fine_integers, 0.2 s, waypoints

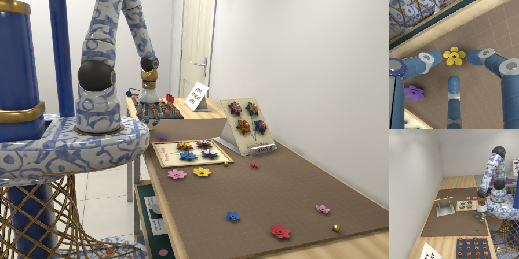R 250 224 48, -1 -1 -100, 83 56 -1, 36, tips 0 -26 147, 23 13 147, -22 13 147. Base. Camera 108 -894 402, 29 90 -32, 96 -28 7
24971,22385,4809,-14807,-27704,205,3619,0,-2635,14697,2258,1333,14711,-2222,1293,14659,0,0,0

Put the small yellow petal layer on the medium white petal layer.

24976,22395,3398,-14743,-27728,96,3620,0,-2645,14696,2263,1346,14706,-2152,1219,14607,25,8,0
